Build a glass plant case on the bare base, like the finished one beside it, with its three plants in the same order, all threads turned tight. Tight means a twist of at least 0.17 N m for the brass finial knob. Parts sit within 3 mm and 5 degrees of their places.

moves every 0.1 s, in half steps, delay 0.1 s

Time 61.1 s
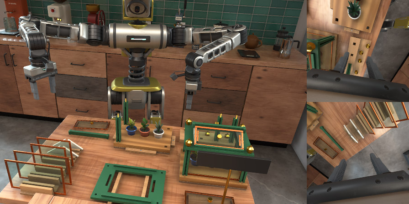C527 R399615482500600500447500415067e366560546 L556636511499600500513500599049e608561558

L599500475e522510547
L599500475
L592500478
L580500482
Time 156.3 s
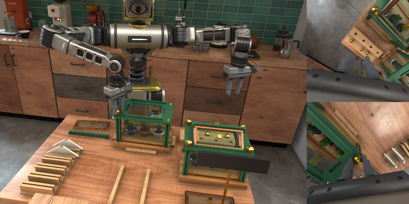C527 R471637493501600500439500421024e403562510 L596615506500600500405500467037e614563576

hold
R500500500500500500511
hold
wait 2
R500496500 L498502501
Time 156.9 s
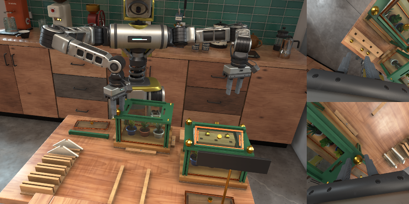C527 R471637493501600500439500421035e403562510 L596615506500600500405500467037e614563576

R500482500 L489512506500506500500
R500468500 L476528510500512500500
R500460500500496500500 L459546516500518500500
R500460500500492500500 L446558522500522500500
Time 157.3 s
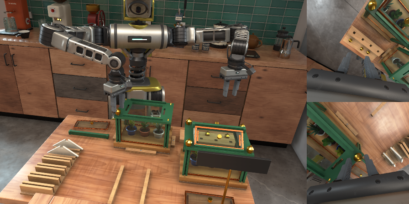C527 R471630493501600500440500420035e403560511 L590623509500600500403500477037e615565577

R500474500500486500500 L439566525500526500500
R500492500500478500500 L435570526500528500500
R500500500500470500500 L436574523500528500500
R500500500500466500500 L440576522500526500500
